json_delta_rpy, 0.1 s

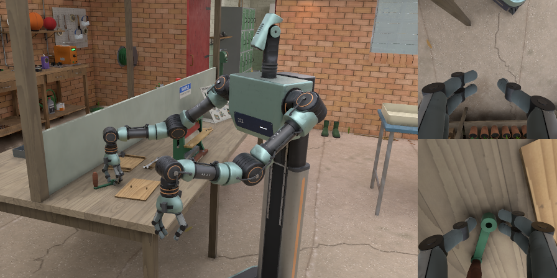R 522 -549 18, 0 0 -100, -37 93 0, 33, tips 0 -25 145, 12 24 146, -12 24 146. L 623 150 110, 0 0 -100, -51 86 1, 30, tips 0 24 145, 12 -23 147, -12 -23 146. Base. Camera 1199 1091 800, -58 -75 -31, -80 60 3

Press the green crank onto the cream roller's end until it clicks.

{"right": {"grip": 0.17, "thumb": {"thumb_x": 0.0, "thumb_y": 6.0, "thumb_z": 0.0}, "index": {"index_x": 0.0, "index_y": -6.0, "index_z": 0.0}, "middle": {"middle_x": 0.0, "middle_y": -5.4, "middle_z": 0.0}}}
